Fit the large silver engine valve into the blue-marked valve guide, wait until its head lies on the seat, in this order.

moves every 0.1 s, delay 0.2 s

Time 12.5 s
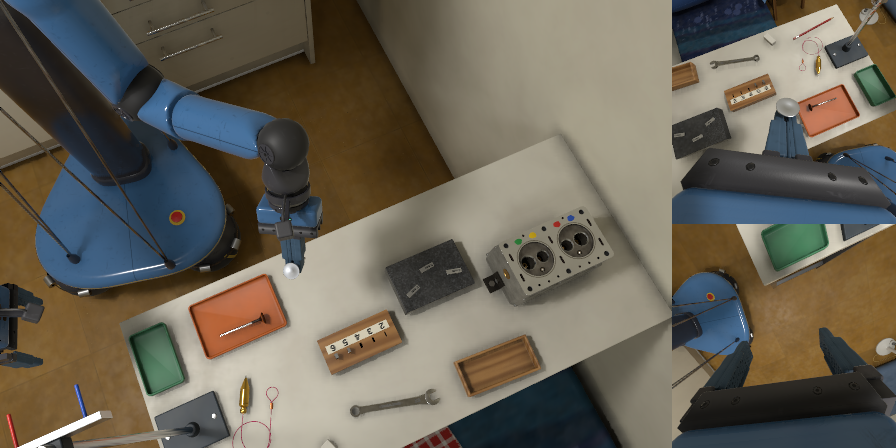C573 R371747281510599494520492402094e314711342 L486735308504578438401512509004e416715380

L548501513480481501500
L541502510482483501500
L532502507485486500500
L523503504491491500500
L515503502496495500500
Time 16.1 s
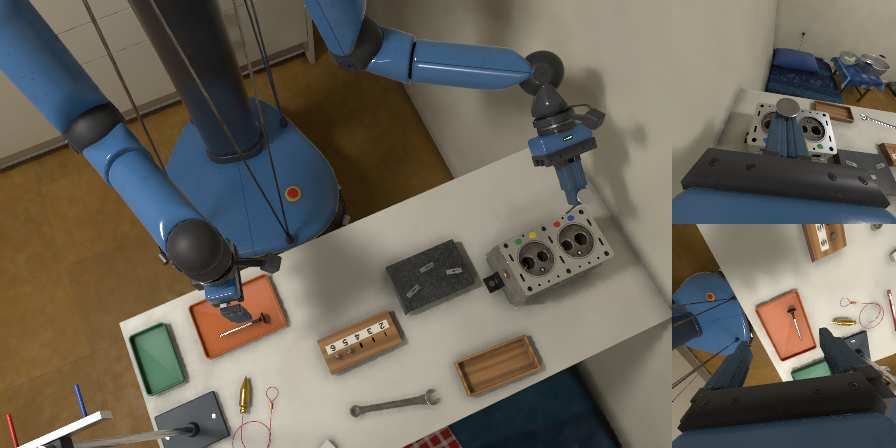C573 R458747300510599494521492403094e400711360 L606737337535544417408500461004e507713403

hold
hold
L504502498
L506502494
L509503491
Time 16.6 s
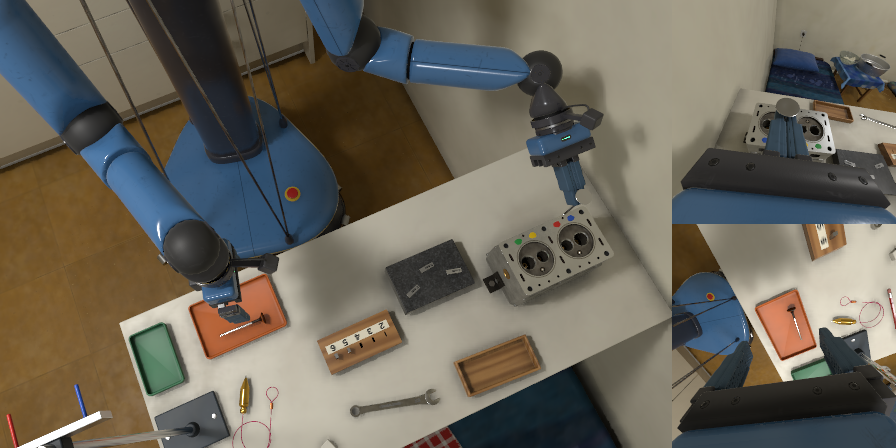C573 R457747300510599494521492403094e399711360 L606737337535544417408500461004e507713403

L513505489
L517508486500501500500
L518511485
L514516488
L508520493
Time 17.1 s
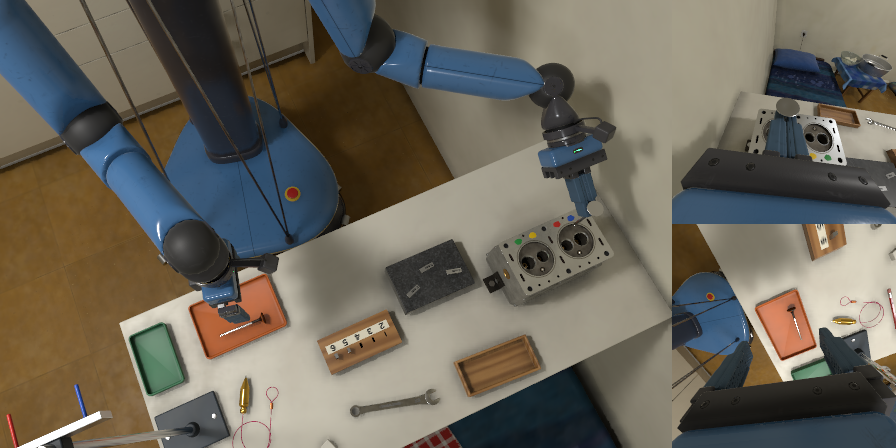C573 R457747300510599494521492403094e400711360 L612739331534544417407500462004e515711400

L503519497
L500515500500500500500
L499511500
L500508500
hold
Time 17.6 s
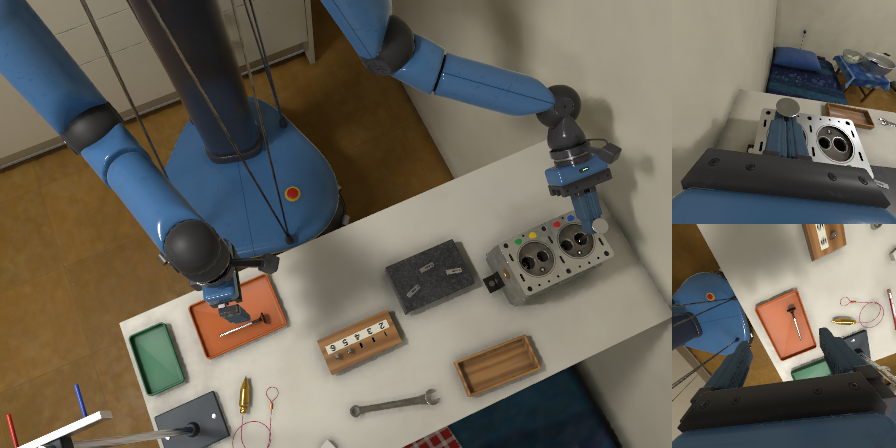C573 R457747300510599494521492403094e400711360 L616749327534544417407500463004e521708398

hold
hold
hold
hold
L500501501
L499502501
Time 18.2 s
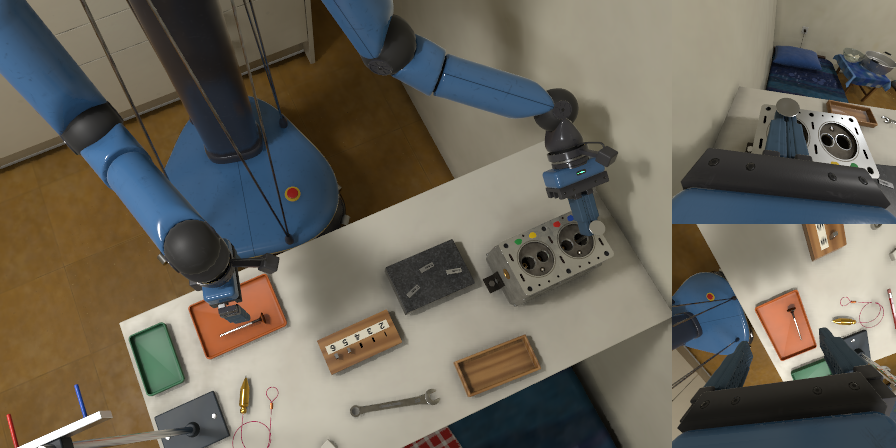C573 R457747300510599494521492403094e400711360 L616751327534544417407500463004e521707397

L499502500
L500502500
L500502500
L500503500
hold
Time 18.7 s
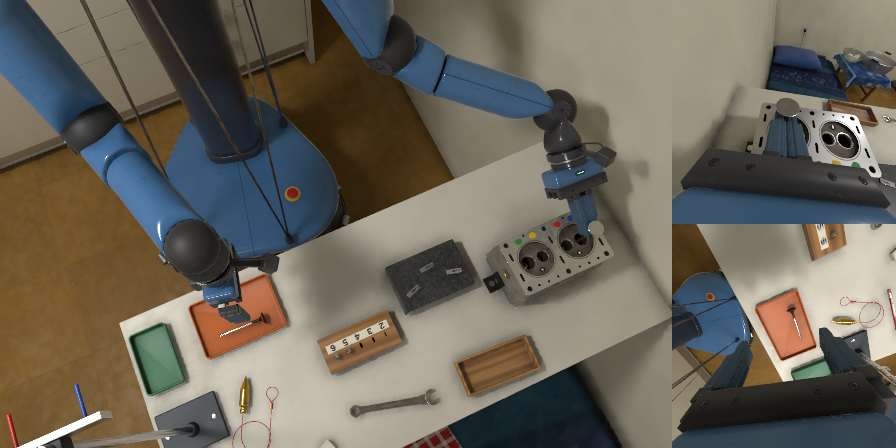C573 R457747300510599494521492403094e400711360 L616752327534544417407500463004e522707397

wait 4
L499499500
hold
hold
L499501500
L499503500
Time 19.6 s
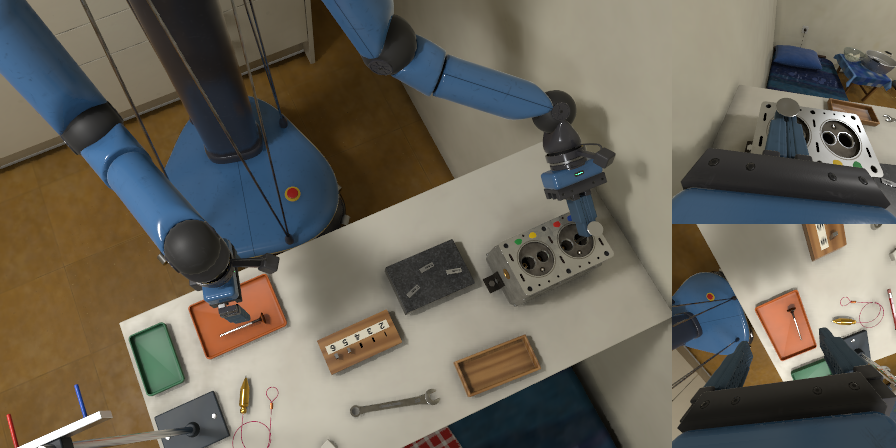C573 R457747300510599494521492403094e400711360 L616753327534544417407500462004e522707397

L500504500
L500504501
L500503501
L500503500
hold
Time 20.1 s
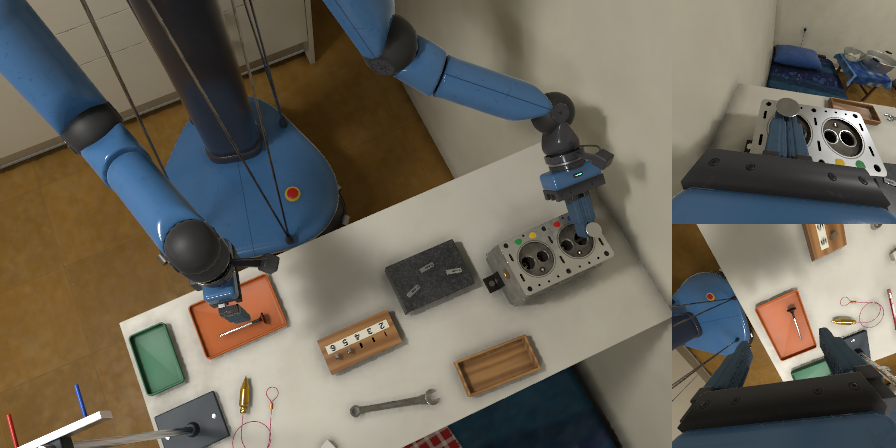C573 R457747300510599494521492403094e400711360 L616755327534544417407500463004e522707397

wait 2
L499500500500500500540
L499500500500500500540
L499500500500500500540
L500499500500500500540
L500499500500500500540
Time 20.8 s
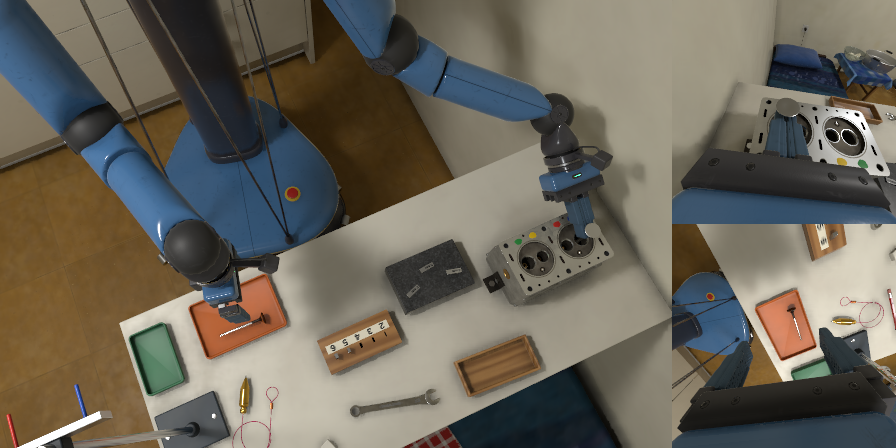C573 R457747300510599494521492403094e400711360 L616756327534544417407500462004e522707397

L500499501500500500529
hold
hold
L499499502
L497496506
